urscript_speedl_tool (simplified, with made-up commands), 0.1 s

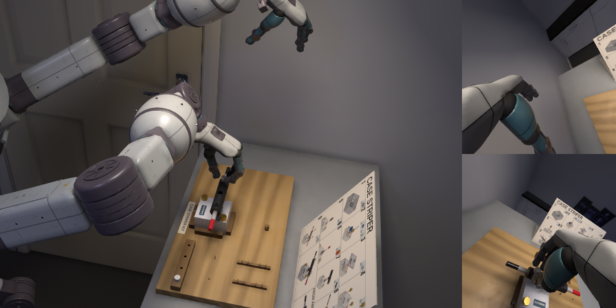R 41 991 1139, 4 100 -1, 95 -4 -31, 14, tips 22 39 153, 34 73 154, 9 74 154. L 165 680 1333, -21 93 30, -97 -15 -21, 119, tips 21 14 152, 30 -130 154, 6 -130 154. Base. Camera 1157, 4 63 78, 100 -6 0

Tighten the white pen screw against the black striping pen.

right: speedl(in_tool([-0.003, 0.000, 0.000, -0.02, 0.07, -1.82]), a=5)
right: rq_move(218)
right: set_thumb([-0.001, 0.017, 0.000])
right: set_index([0.000, 0.000, 0.000])
right: set_middle([0.000, 0.000, 0.000])
left: speedl(in_tool([0.000, 0.000, 0.000, 0.00, 0.00, 0.00]), a=5)
left: rq_move(0)
left: set_thumb([0.000, 0.000, 0.000])
left: set_index([0.000, 0.000, 0.000])
left: set_middle([0.000, 0.000, 0.000])
set_base([0.000, 0.000, 0.00])
